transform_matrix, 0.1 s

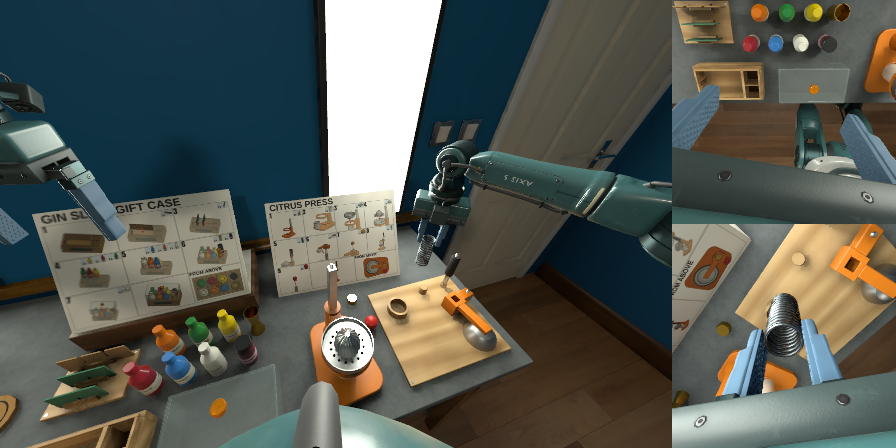R 530 -265 244, 1 0 -100, -43 -90 -1, 32. L 349 320 443, 1 0 -100, 0 -100 0, 110. Base. Camera 116 -5 616, 80 -4 -60, -6 -100 0
right matrix: 0.901 -0.434 0.012 0.530 -0.434 -0.901 0.002 -0.265 0.010 -0.007 -1.000 0.244; gripper: 0.032
left matrix: 1.000 0.001 0.007 0.349 0.001 -1.000 -0.001 0.320 0.007 0.001 -1.000 0.443; gripper: 0.110
base: 0.000 0.000 0.000

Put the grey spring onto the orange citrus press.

right matrix: 0.941 -0.339 0.003 0.519 -0.339 -0.941 0.003 -0.229 0.002 -0.004 -1.000 0.276; gripper: 0.001
